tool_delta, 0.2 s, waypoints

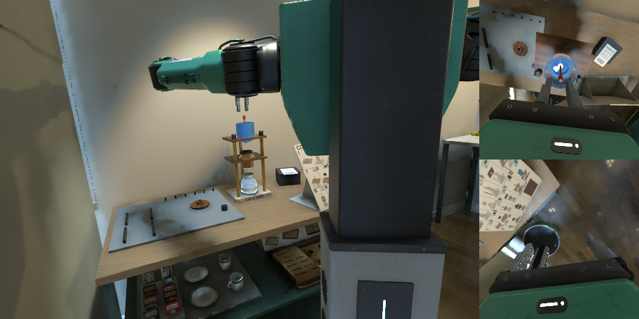R 691 -10 961, 0 100 0, 99 0 -16, 110. L 12 27 1184, -1 100 0, 93 1 38, 30. Base. Camera 461, -2 22 98, 100 7 0

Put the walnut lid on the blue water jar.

R500500500 L503475487500500500518 B500500500
